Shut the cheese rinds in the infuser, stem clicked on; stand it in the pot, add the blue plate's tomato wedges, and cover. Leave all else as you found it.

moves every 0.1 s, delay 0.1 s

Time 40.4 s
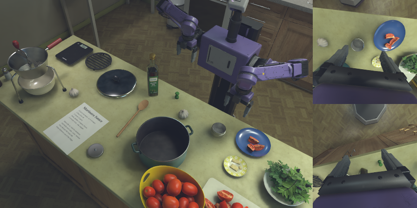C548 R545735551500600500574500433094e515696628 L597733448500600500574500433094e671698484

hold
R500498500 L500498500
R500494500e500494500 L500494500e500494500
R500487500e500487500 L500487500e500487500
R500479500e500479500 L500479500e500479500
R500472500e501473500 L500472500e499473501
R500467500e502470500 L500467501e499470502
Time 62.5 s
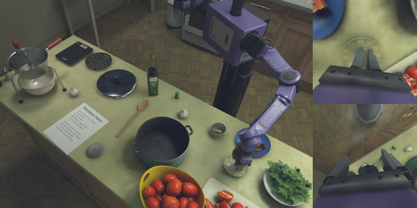C548 R536693580500600500548500412094e533653663 L600776394500600491500491400018e653697459

hold
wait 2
L500484500501500500500
L500469502503500500500
L496456510504500500500
L493455521506500500500
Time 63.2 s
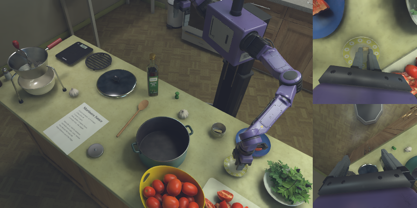C548 R536693580500600500548500412094e533653663 L600771394500600493500493400017e654695459

L486466538506500500500
L480480552506500500500
L476492562
L474497567
L474499568
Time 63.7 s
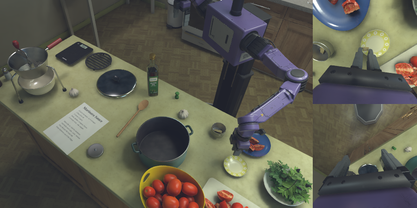C548 R536693580500600500548500412094e533653663 L593760411500600499500499400017e661697461

L474500569
L474500568
L475500565
L479501555
L484501543
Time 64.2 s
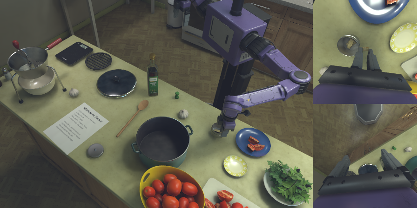C548 R536693580500600500548500412094e533653663 L583760437500600499500499400017e663698461

L490501527
hold
hold
hold
hold
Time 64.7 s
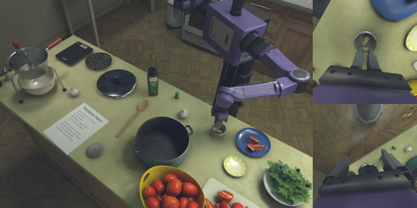C548 R536693580500600500548500412094e533653663 L580760445500600500500500400017e662697461

L506505500
L512511500
L512516500
L509517500
L504519500
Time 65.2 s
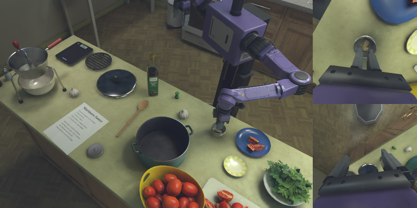C548 R536693580500600500548500412094e533653663 L583764445500600500500500400017e665701462

L501519500500500500506
L500515501
hold
hold
hold
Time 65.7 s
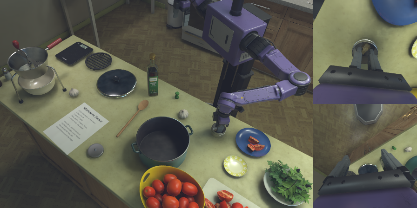C548 R536693580500600500548500412094e533653663 L584770445500600500500500400023e665701462

hold
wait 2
L500485500
L500472500
L500463500
L500466500
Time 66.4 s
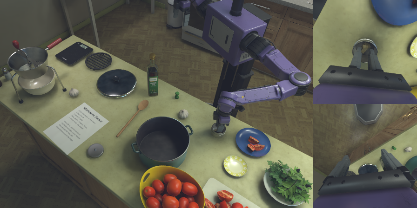C548 R536693580500600500548500412094e533653663 L583765445500600500500500400023e666702462

L500476500
hold
hold
hold
hold
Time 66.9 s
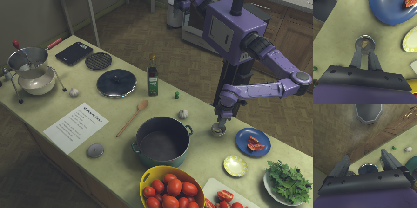C548 R536693580500600500548500412094e533653663 L584757445500600500500500400023e666702462

B500500499
B500500490
B500500472
L499500501 B500500453
L497499502 B500500441
R499500503 B500500438
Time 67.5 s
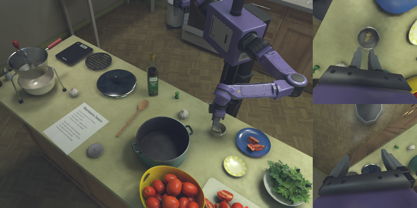C548 R536693588500600500539500408094e542653673 L570758450500600500491500400023e650701458

B500500443
R501500501 B500500455
R501500499 B500500473
L502501498 B502500489
R500500498 L502501498 B511500494
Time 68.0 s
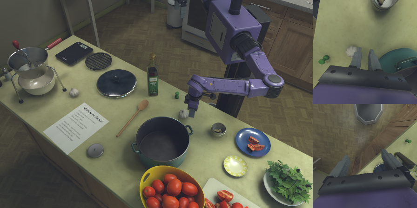C548 R536693604500600500524500403094e554654684 L548757461500600500475500403023e631701456

B524500487
B537499477
B548499469
L494501501 B557498465
B563498462
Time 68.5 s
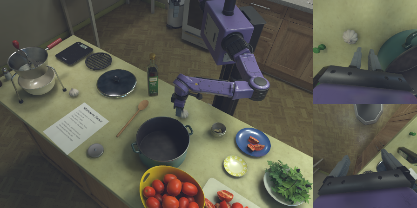C548 R521693606500600500517500401094e542653686 L523757463500600500468500405023e600702452

B565498460
B565498461
B561498461
B555498465
B546499472
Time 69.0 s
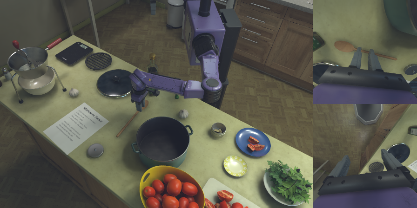C548 R490693615500600500503500400094e524653691 L472758473501600500455500411023e549701451

B535499479
B522499487
L505498499 B509500494
R505498499
L504498499
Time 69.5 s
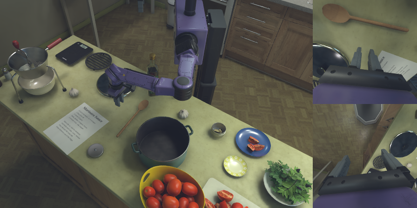C548 R479694620500600500497500400094e518653693 L452758479501600500450500413023e533701452

hold
hold
hold
hold
L501500500
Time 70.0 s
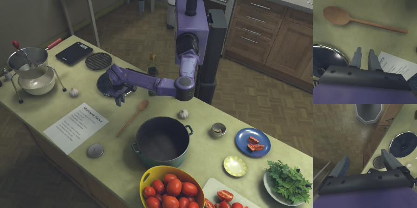C548 R479693619500600500497500400094e518653693 L453757479500600500450500413023e533702452

hold
hold
hold
L498500498500498500540
L494500487500488501540
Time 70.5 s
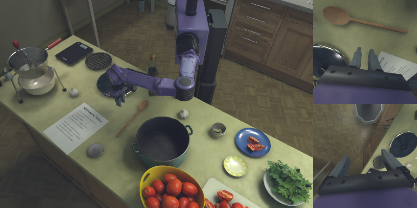C548 R480693619500600500497500400094e518653693 L453757479500600500450500413023e533702452

L488501472501476502540
L480502456501463504530
L475503445501454505500
L472504439500448505500
L471503436499446505500
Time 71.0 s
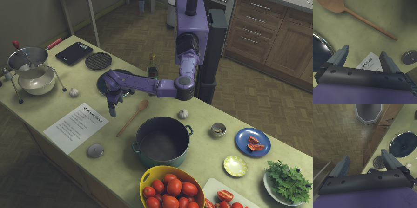C548 R480693619500600500497500400094e518653693 L447758465496600501488500401094e532700453

L471503435498445505500
L471502434497445505500
L471502434497445505500
L471502433496445505500
L472502435495446505500
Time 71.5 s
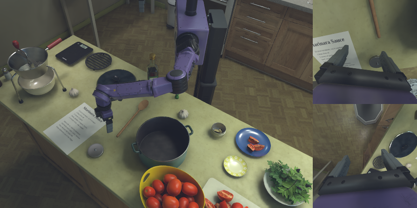C548 R480693619500600500497500400094e518653693 L436760440493600494559500420094e520690457

L474502438495449504500
L478501448495457503500
L482500461496467503500
L488500477497480502500
hold
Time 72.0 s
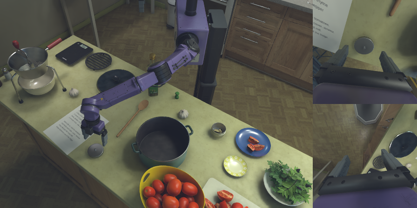C548 R480693619500600500497500400094e518653693 L427760418495599485595500469094e501690466

hold
hold
hold
hold
L499513499
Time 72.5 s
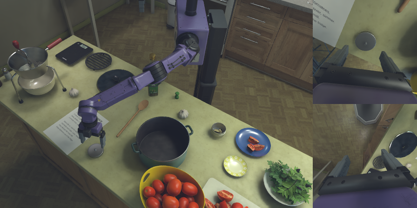C548 R480693619500600500497500400094e518653693 L426760416495599484596500474094e500691467

L500526499
L500537499499500500500
L500539498
L500534499
L501526499
